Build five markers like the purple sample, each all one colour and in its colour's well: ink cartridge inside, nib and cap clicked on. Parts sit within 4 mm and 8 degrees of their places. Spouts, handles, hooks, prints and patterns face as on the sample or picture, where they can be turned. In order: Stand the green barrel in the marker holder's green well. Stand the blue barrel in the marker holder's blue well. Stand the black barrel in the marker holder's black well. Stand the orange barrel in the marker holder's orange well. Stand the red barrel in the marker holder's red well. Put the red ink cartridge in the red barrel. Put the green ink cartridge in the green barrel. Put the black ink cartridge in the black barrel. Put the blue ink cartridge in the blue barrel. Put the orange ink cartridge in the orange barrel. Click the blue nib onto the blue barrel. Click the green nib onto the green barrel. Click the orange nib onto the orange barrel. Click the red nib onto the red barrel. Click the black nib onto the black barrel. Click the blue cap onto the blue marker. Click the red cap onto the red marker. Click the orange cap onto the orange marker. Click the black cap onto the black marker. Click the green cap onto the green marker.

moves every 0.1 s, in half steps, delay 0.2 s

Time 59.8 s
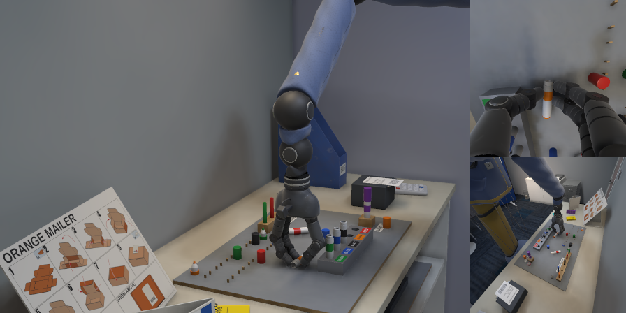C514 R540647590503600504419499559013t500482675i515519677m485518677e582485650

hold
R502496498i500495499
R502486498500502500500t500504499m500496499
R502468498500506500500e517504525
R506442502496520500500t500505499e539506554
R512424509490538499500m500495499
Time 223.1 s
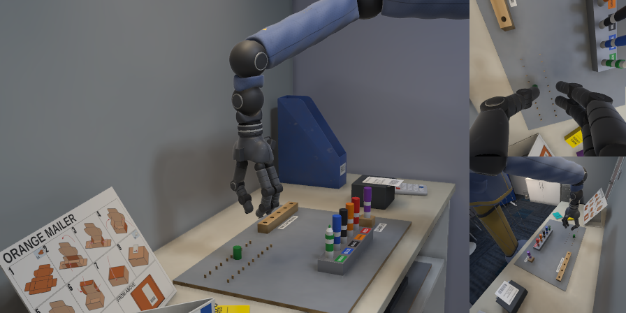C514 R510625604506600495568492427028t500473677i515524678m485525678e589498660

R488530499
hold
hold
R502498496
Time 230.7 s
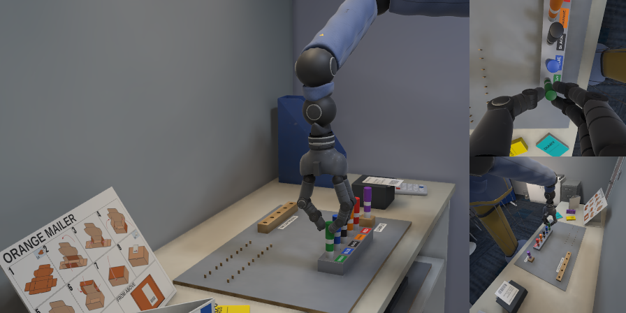C514 R557624584507600495589491455011t500484675i515518677m485518677e600492672

Rt500493501i500511501m500510501
R502488498i500504501m500504501
R502474498t500496500m500502500e506482504
R502448498t500488500i500507500m500508500e512468509
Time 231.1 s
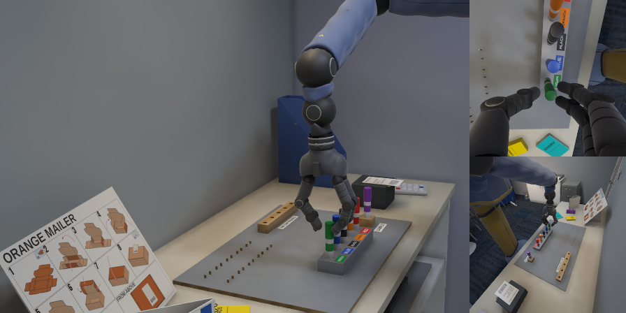C514 R557624584507600495589491455030t500474676i515528678m485527678e600492672

R502420496t500487500i500509500m500510500e516456509
R502406496e519452511
R502404496e520450509
R502422498e516458505
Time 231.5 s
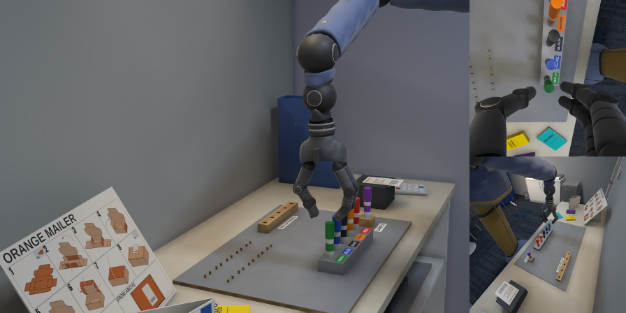C514 R557611584507600495589492455050t500462677i515536678m485536678e604482673

R500450498
R500476498
R500490498
hold
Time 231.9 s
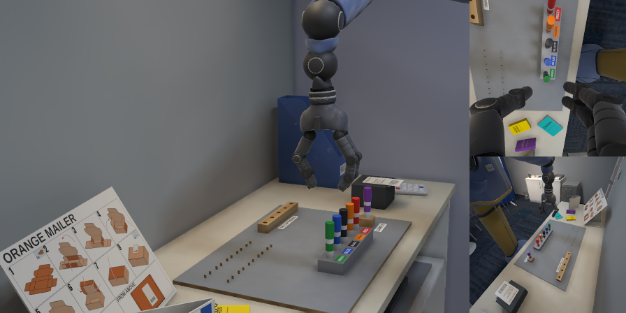C514 R557598584507600495589492455055t500460676i515538678m485538678e606476674

hold
hold
hold
hold
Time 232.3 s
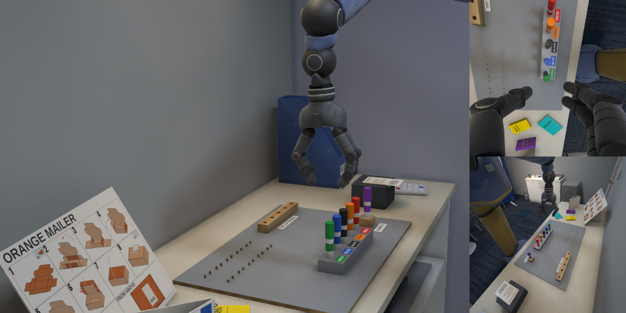C514 R557597585507600495589491455055t500460676i515538678m485538678e606475673

hold
hold
hold
hold
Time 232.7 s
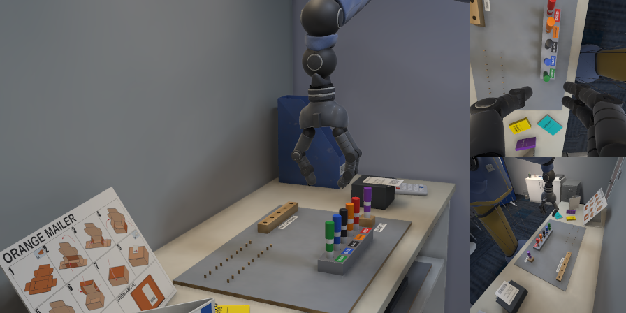C514 R557597584507600495589491455055t500460676i515538678m485538678e606475673

hold
hold
hold
hold
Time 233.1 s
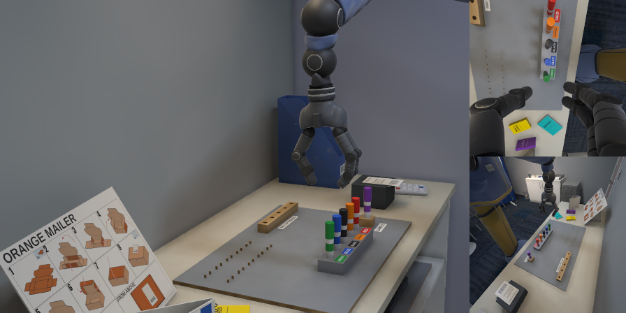C514 R557597584507600495589491455055t500460676i515538678m485538678e606475673

done
